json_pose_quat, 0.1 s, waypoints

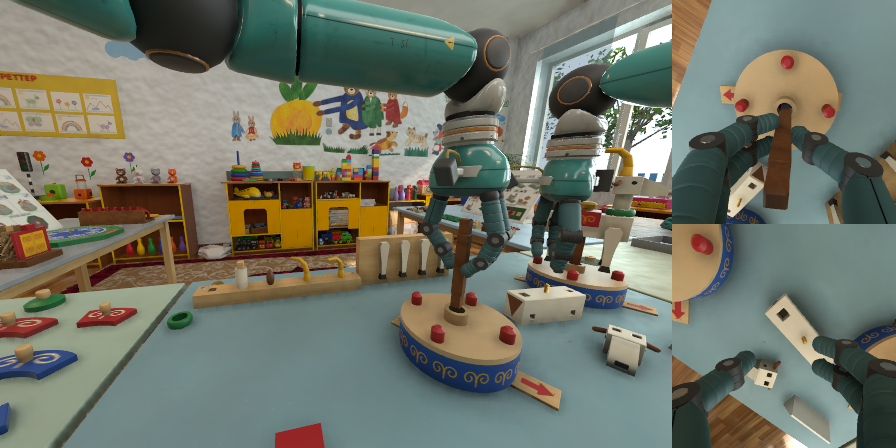R 590 -292 122, 0 0 -100, 92 -39 0, 50, tips 0 -34 145, 12 33 147, -12 33 147. L 512 -122 135, -2 -4 -100, 64 76 -4, 9, tips 0 13 145, 12 -12 147, -12 -13 146. Base. Head 6 12. Camera 193 11 249, 97 11 -21, 11 -99 0
{"right": {"position": [0.590, -0.292, 0.122], "rotation": [0.002, 0.833, 0.554, -0.001], "gripper": 0.050, "thumb": [0.000, -0.034, 0.145], "index": [0.012, 0.033, 0.147], "middle": [-0.012, 0.033, 0.147]}, "left": {"position": [0.512, -0.122, 0.135], "rotation": [0.003, -0.343, -0.939, 0.022], "gripper": 0.009, "thumb": [0.000, 0.013, 0.145], "index": [0.012, -0.012, 0.147], "middle": [-0.012, -0.013, 0.146]}, "base": [0.000, 0.000, 0.000], "head": [0.111, 0.209]}

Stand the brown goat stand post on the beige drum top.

{"right": {"position": [0.589, -0.292, 0.123], "rotation": [0.003, 0.831, 0.557, 0.000]}, "left": {"position": [0.512, -0.123, 0.129], "gripper": 0.000, "thumb": [0.000, 0.008, 0.143], "index": [0.012, -0.008, 0.145], "middle": [-0.012, -0.009, 0.145]}, "head": [0.106, 0.209]}
